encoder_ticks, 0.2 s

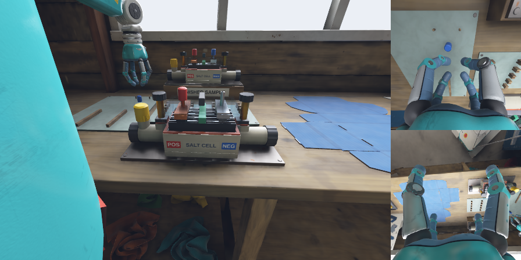R joints 113 18 -52 66 101 -116 -12, 418 30 359, 0 0 -100, 0 100 0, 126, tips 0 -73 123, 72 0 123, 0 72 123, -72 0 123. L joints 33 104 -52 77 -70 73 -12, 339 688 84, 0 -1 -100, 100 8 0, 30, tips 0 22 123, 22 0 123, 0 -22 123, -22 0 123. Torso joints 392. Base. Head 53 28. Camera 133 73 205, 54 70 -47, 79 -61 0
3334,2254,1457,2796,3199,732,1910,126,0,-73,123,72,0,123,0,72,123,-72,0,123,2422,3233,1459,2925,1257,2878,1909,30,0,22,123,22,0,123,0,-22,123,-22,0,123,392,0,0,2048,2646,2367

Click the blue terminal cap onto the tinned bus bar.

3333,2254,1457,2796,3199,732,1910,126,0,-73,123,72,0,123,0,72,123,-72,0,123,2418,3210,1456,2856,1257,2884,1856,30,0,21,123,21,0,123,0,-21,123,-21,0,123,392,0,0,2048,2646,2366
